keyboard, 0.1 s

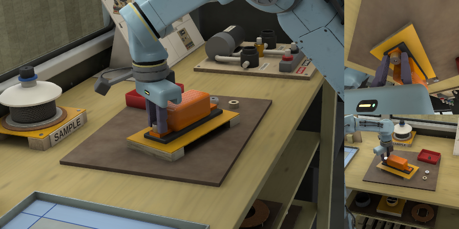R -59 407 973, 0 100 0, -50 0 87, 27. Camera 1331, -2 38 93, 100 6 0

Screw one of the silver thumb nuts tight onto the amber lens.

> a1 s1 q5 x1
